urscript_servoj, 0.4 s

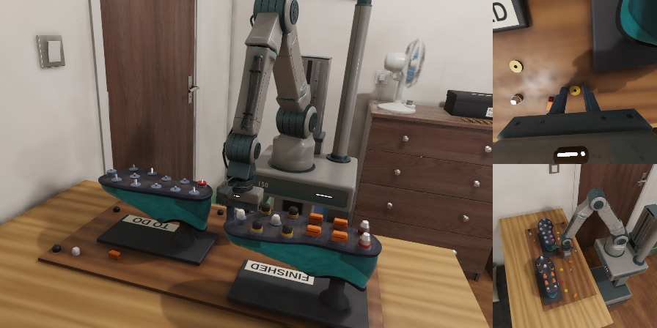R joints 13 30 5 129 -7 22 -2, 439 -60 845, -1 0 -100, 0 -100 0, 31. Torso joints 517. Base. Camera 1203 183 1334, -89 -27 -36, -31 95 6
servoj([0.2307, 0.5164, 0.0861, 2.2451, -0.1179, 0.3913, -0.0427])
rq_move(184)
set_torso([0.517])
set_base([0.000, 0.000, 0.0000])

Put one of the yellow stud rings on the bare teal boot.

servoj([0.2310, 0.5247, 0.0844, 2.2430, -0.1192, 0.3854, -0.0434])
rq_move(255)
